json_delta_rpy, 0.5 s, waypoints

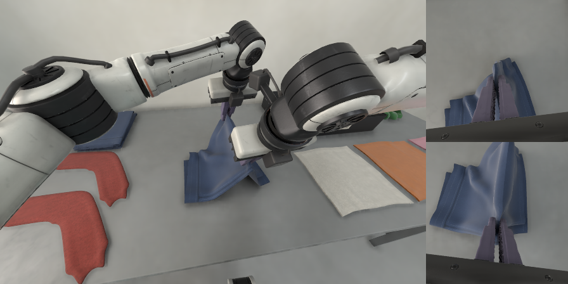R 385 -120 150, 44 2 -90, 11 -99 3, 7. L 587 -98 157, 44 1 -90, 10 -99 3, 8. Base. Head -6 43. Camera 153 -8 440, 73 -7 -68, -10 -100 0

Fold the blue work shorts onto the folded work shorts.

{"right": {"position": {"x": -2.9, "y": 11.3, "z": 40.8}, "rotation": {"roll": -2.1, "pitch": -0.7, "yaw": 3.4}}, "left": {"position": {"x": -4.8, "y": 25.8, "z": 37.6}, "rotation": {"roll": -2.0, "pitch": -0.6, "yaw": 4.0}, "grip": 0.04}, "base": {"forward": -0.2, "left": 0.0, "turn_left": 0.0}}
